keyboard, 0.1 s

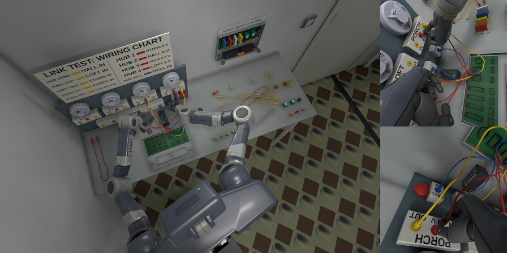R -124 1259 679, -26 6 96, -25 96 -12, 0, tips 15 40 125, 16 56 127, 7 44 65, -10 42 58, -22 41 53. L -275 1254 477, -8 99 -15, -47 -17 -86, 13, tips 17 -27 107, 17 -67 108, 6 -43 74, -10 -40 66, -22 -39 60. Base. Camera 1474, -3 93 36, 100 3 0

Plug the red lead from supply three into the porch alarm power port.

R> d1 f1 s4
